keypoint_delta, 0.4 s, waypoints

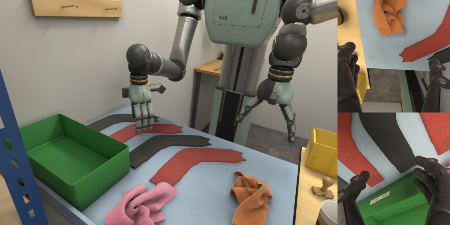R -88 364 661, 0 100 0, 44 0 -90, 81, tips 0 -55 145, 23 44 147, 0 44 147, -23 44 147. L 305 294 538, 0 100 0, -84 0 55, 126, tips 0 76 145, 23 -74 147, 0 -74 147, -23 -74 147. Base. Camera 506, 2 44 90, 100 -5 0

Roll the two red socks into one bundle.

R473505513527501486472500512t500515499i500492500m500492500r500492500 L500500500500500500500500500 B500500500
